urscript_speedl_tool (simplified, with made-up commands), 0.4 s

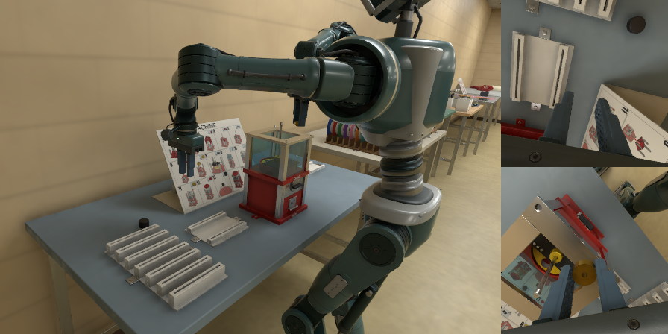R 167 196 1026, 0 100 1, 35 1 -94, 26. L -175 354 936, 1 100 1, -78 0 63, 26. Base. Camera 1255, 2 33 94, 100 -6 0

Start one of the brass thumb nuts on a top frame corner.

right: speedl(in_tool([-0.115, 0.070, 0.056, 0.00, 0.00, 0.00]), a=5)
right: rq_move(255)
left: speedl(in_tool([0.000, 0.000, 0.000, 0.00, 0.00, 0.00]), a=5)
left: rq_move(194)
set_base([0.000, 0.000, 0.000])
